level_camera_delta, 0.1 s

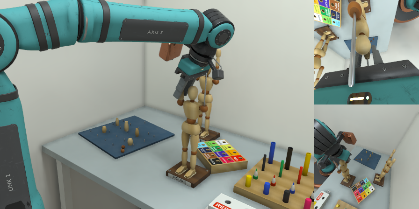R 79 298 922, -34 90 28, -64 0 -77, 30. Camera 577, 1 34 94, 100 -2 0

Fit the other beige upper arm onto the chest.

R500496500
